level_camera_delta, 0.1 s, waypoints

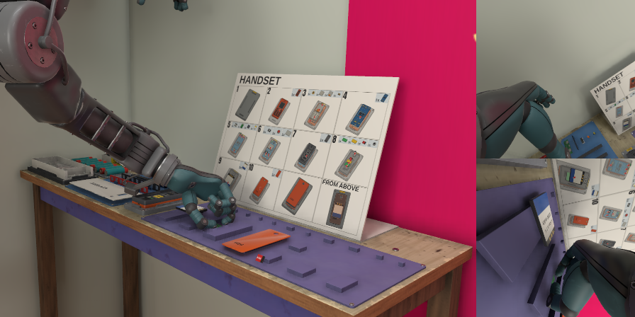R -25 294 883, 48 68 -55, 77 -4 63, 5, tips 17 33 106, 18 62 108, 6 43 74, -10 40 66. L -176 -149 1178, 0 100 0, -72 0 -69, 96, tips 15 12 123, 21 -106 124, 4 -106 125, -13 -107 122. Base. Camera 296, 0 18 98, 100 -2 0

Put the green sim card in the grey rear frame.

R498502500500499500495t500504501i500492501m500500500r500500500 L500500501500500500500 B500500500
